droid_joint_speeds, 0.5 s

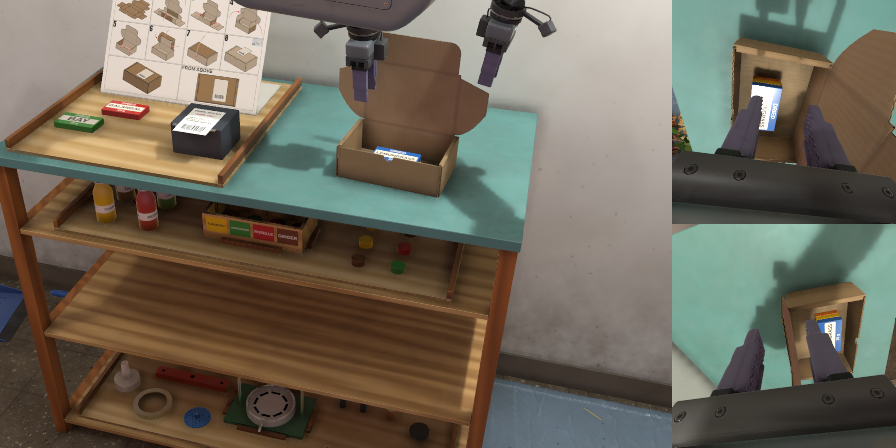R joints 72 29 -89 82 -74 -9 48, 511 -125 226, -1 14 -99, -100 -6 0, 44. L joints 68 29 -97 102 -72 -28 73, 418 108 184, 11 -2 -99, 99 6 11, 44. Torso joints 715. Base. Camera -1023 -435 860, 77 32 -55, 40 -92 2

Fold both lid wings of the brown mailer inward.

[0.00, 0.00, 0.00, 0.01, -0.01, 0.00, 0.01, 0.53, 0.15, 0.36, 0.17, -0.23, 0.06, 0.54, -0.58, 0.53, -0.003, 0.000, 0.000, 0.000]
